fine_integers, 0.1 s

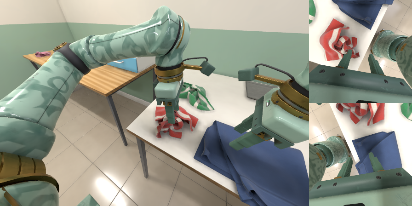R 476 -63 162, 4 20 -98, 99 -16 1, 50. L 466 113 161, 3 -19 -98, -98 -18 0, 50. Base. Head 31 40. Camera 238 45 397, 65 40 -65, 52 -85 0
47577,-6321,16207,-22897,-19527,-2397,5015,46622,11280,16073,23122,-19211,2219,4966,0,0,0,5488,7002

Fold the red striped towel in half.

47537,-6333,16232,-22897,-19529,-2402,5015,46587,11255,16100,23124,-19212,2223,4966,1119,5126,16,5459,7028
